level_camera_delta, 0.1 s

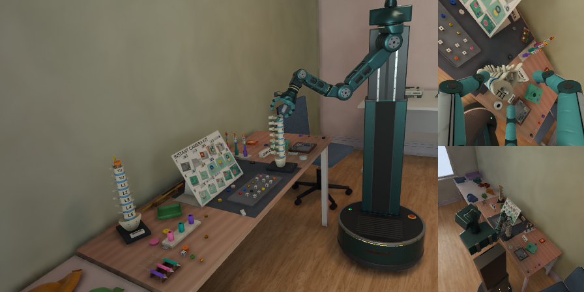R 288 505 1851, -46 83 31, 27 -21 94, 86, tips 0 -51 153, 45 26 153, -44 26 153. Base. Camera 841, -4 33 94, 99 12 0

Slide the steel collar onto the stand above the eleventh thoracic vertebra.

R500497500500500500501t500500500i500500500m499500500 B500500500
